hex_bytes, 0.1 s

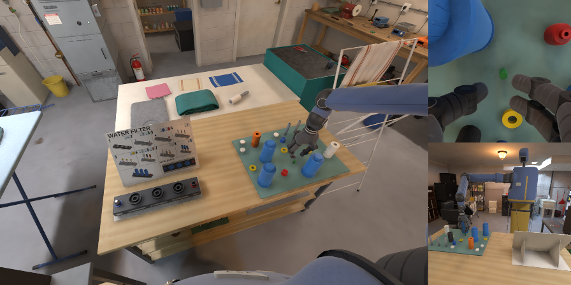R 466 797 628, 0 100 0, -100 0 -7, 28, tips 0 -26 177, 15 24 178, -15 24 178. Head -9 48. Camera 881, 0 74 67, 100 1 0

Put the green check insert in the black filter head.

80681C7FF800800801D0D800800800800800800800800800800800
